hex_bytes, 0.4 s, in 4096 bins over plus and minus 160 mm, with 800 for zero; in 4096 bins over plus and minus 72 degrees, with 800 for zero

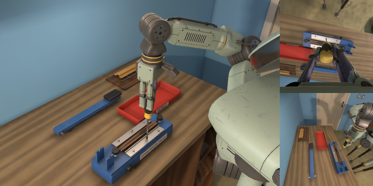R 53 545 740, 0 100 0, -50 0 -87, 31. Base. Camera 793, 2 57 82, 100 -4 0

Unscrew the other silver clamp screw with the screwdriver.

7FE7FD8087FE806DA3D17800800800
